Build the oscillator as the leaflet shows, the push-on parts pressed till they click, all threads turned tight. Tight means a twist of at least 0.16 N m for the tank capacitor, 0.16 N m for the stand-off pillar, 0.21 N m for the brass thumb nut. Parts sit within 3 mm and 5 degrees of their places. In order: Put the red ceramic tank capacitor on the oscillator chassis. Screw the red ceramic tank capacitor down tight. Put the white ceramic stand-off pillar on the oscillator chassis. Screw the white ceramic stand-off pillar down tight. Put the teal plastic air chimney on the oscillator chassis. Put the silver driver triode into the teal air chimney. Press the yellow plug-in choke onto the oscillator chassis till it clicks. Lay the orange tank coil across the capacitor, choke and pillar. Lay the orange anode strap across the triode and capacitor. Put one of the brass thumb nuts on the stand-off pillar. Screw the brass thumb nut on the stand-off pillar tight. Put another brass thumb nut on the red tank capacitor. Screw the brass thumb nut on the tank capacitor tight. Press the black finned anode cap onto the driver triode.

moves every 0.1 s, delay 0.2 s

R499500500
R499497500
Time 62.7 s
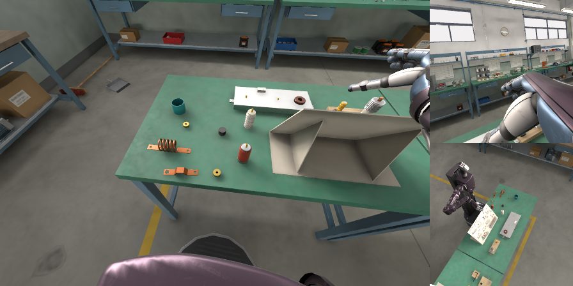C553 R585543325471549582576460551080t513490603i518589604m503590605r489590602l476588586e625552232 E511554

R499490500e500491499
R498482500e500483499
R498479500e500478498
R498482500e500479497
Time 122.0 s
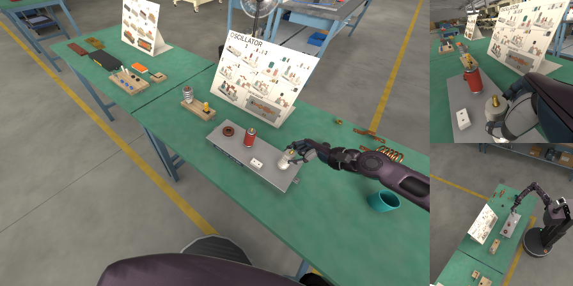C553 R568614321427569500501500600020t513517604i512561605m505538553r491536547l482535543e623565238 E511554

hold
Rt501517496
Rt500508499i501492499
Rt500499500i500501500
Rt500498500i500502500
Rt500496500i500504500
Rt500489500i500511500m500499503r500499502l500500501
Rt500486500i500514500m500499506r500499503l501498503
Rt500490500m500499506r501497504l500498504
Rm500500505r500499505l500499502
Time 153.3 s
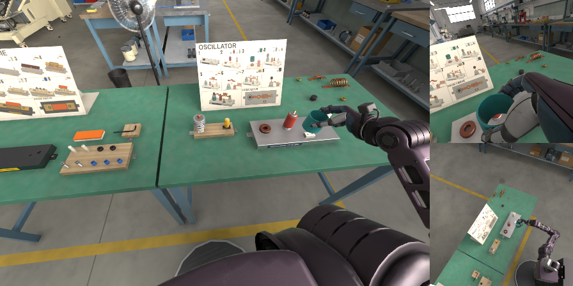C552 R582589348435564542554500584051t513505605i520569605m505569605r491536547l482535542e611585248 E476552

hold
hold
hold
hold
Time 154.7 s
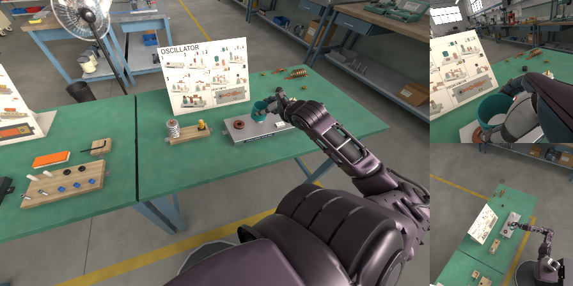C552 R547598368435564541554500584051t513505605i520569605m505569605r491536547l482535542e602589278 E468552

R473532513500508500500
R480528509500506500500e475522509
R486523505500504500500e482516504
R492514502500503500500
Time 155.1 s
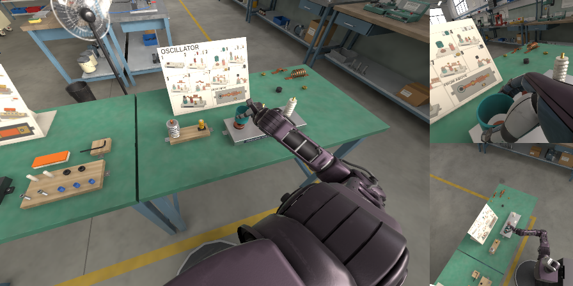C552 R534610375441564549564500576051t513505605i520569605m505569605r491536547l482535542e591598288 E468552

hold
hold
hold
hold
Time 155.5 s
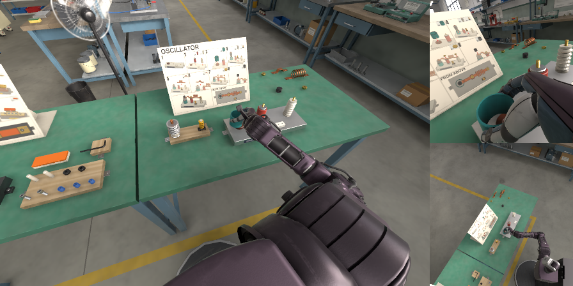C552 R530617377444564552568500573051t513505605i520569605m505569605r491536547l482535542e586603289 E468552

hold
R500499499
hold
R500499499
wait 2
R503500502499500499500
R507501504498500498500
R508502505498500498500
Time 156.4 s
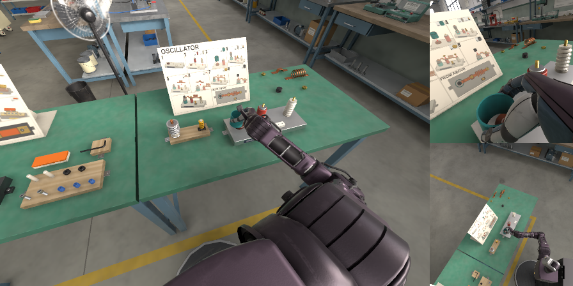C552 R531617377444564552568500574051t513505605i520569605m505569605r491536547l482535542e586603289 E468552

R507502505499500498500
hold
hold
hold
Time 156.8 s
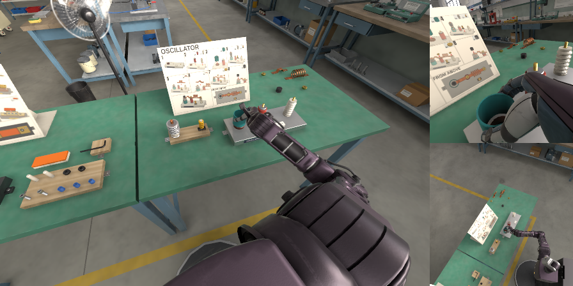C552 R534618379445567550568500574051t513505605i520569605m505569605r491536547l482535542e587601290 E468552

R499500499499500500500
R500501499
R500502500
R499503499
R499503499
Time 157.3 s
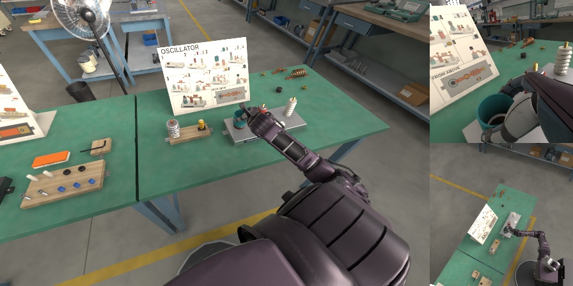C552 R534618379445567550568500574051t513505605i520569605m505569605r491536547l482535542e587601290 E468552

R499503499
R499503500
R499504499
R499504499
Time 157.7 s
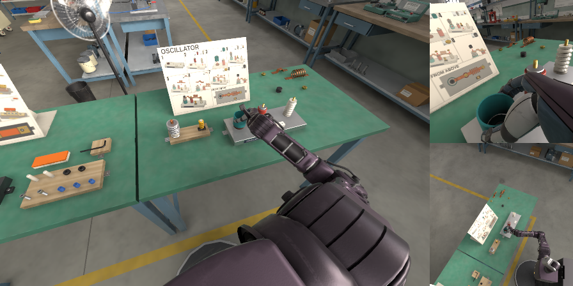C552 R534620379445567550568500574051t513505605i520569605m505569605r491536547l482535542e587602290 E468552

R500505499499500500500
R499505499
R499504499
R499504500
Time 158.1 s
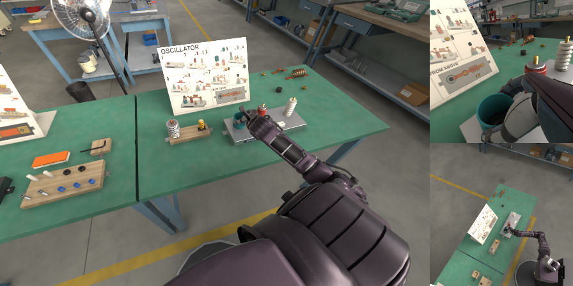C552 R534622379445568549568501574051t513505605i520569605m505569605r491536547l482535542e587602289 E468552

R499504499
R499505499
R499499500
hold
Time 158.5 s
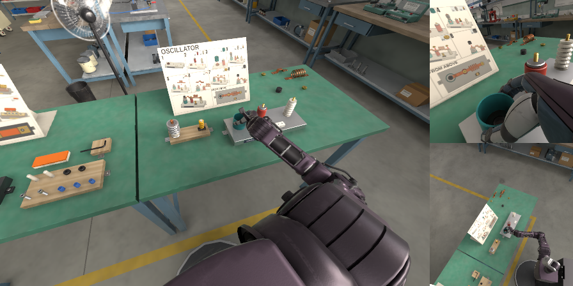C552 R534623379445567550568501574051t513505605i521568605m506569605r491536547l482535542e586603289 E468552

hold
hold
hold
hold
Rt500511500i499495500m500495500
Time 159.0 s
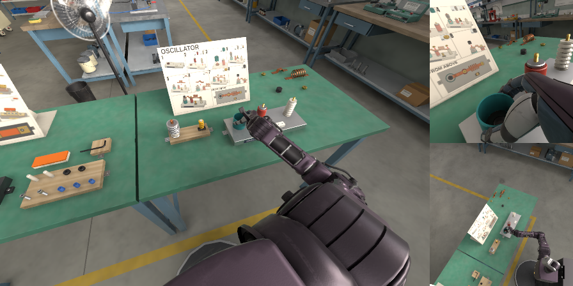C552 R534622379445568549568501574051t513505605i520568605m505569605r491536547l482535542e586603289 E468552

Rt500501500i500500501m500499500
Rt500498500i500502500m500502500
Rt500496500i500504500m500504500
Rt500490499i500514499m500513499r500500501l500500501
Rt500490499r500499505l500498504
Rt500496500i500508500m500508500r500499504l500499503
